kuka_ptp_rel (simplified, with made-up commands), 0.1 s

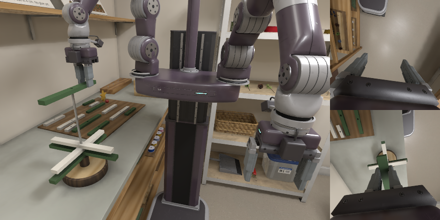R joints 36 -5 19 126 0 40 -33, 269 -341 343, -1 0 -100, 4 100 0, 23. L joints 7 39 9 92 0 40 -7, 499 246 239, 0 0 -100, 0 100 0, 94. Torso joints 875. Base. Camera 867 81 531, -90 -19 -39, -22 98 2

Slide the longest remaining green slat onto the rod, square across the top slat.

R: PTP_REL {A1 -0.10, A2 0.94, A3 1.24, A4 0.28, A5 -0.01, A6 -2.43, A7 0.12}
R: GRIP(0.0)
L: PTP_REL {A1 -0.03, A2 0.04, A3 -0.02, A4 -0.06, A5 -0.02, A6 0.05, A7 0.04}
